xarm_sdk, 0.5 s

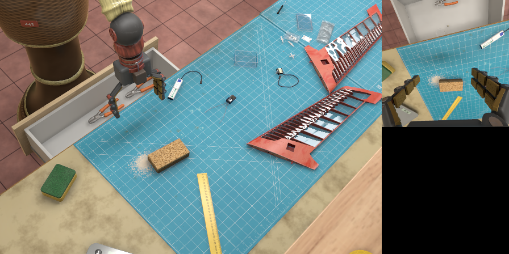R 622 405 1032, 14 9 -99, -53 85 0, 132. Camera 1383 449 2094, -54 9 -84, 4 100 8
arm.set_servo_cartesian([622.1, 405.2, 1032.3, 179.8, 9.5, -147.8])
arm.set_gripper_position(848)

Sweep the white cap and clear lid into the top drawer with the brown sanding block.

finish()
